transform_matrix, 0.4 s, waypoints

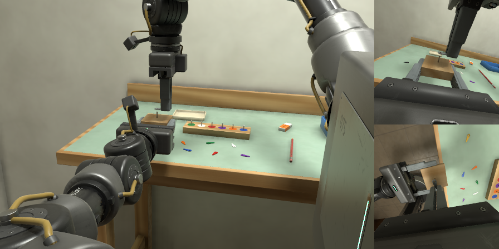R 444 -406 977, -2 0 -100, 11 -99 0, 5. L 465 -405 930, 10 -99 0, -99 -10 0, 59. Camera 204 319 1193, 24 -92 -32, -96 -26 3
right matrix: 0.994 0.107 -0.019 0.444 0.107 -0.994 -0.002 -0.406 -0.019 0.000 -1.000 0.977; gripper: 0.005
left matrix: 0.001 -0.995 0.103 0.465 0.000 -0.103 -0.995 -0.405 1.000 0.001 0.000 0.930; gripper: 0.059

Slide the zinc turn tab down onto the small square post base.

right matrix: 0.994 0.108 -0.019 0.443 0.107 -0.994 -0.003 -0.407 -0.019 0.000 -1.000 0.972
left matrix: 0.001 -0.995 0.103 0.465 0.001 -0.103 -0.995 -0.405 1.000 0.001 0.001 0.931; gripper: 0.047
